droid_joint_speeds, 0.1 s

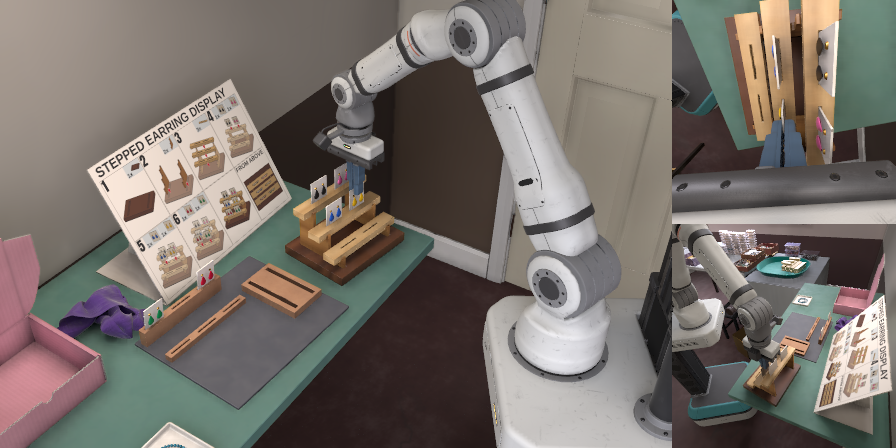R joints 48 30 102 0 50 -98, 407 -391 137, -3 2 -100, 77 -64 -3, 2. Torso joints 482. Base. Camera 387 1021 1111, 4 -80 -60, -100 -4 -1

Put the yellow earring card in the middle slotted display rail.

[0.00, 0.00, 0.00, 0.00, 0.00, 0.00, 0.87, 0.000, 0.000, 0.000, 0.00]
